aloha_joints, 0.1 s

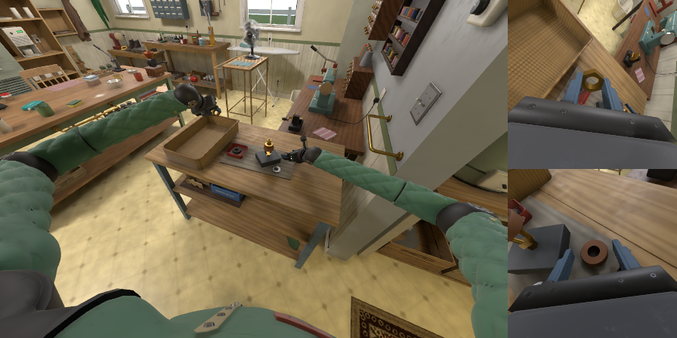R joints 56 39 -75 93 35 -31 -146, 923 -88 846, 68 48 -55, 57 -82 0, 71. L joints 64 57 -62 107 -129 58 67, 901 307 1089, 73 -20 -65, 10 -91 39, 35. Torso joints 726. Base. Camera 145 13 1487, 70 9 -71, 13 -99 0
[1.122, 0.992, -1.074, 1.873, -2.248, 1.006, 1.177, 0.32, 0.981, 0.688, -1.317, 1.631, 0.619, -0.548, -2.547, 0.64, 0.726, 0.000, 0.000, 0.000]

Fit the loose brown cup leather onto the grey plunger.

[1.122, 0.992, -1.073, 1.874, -2.249, 1.006, 1.177, 0.00, 0.973, 0.668, -1.322, 1.597, 0.608, -0.530, -2.549, 0.64, 0.726, 0.000, 0.000, 0.000]
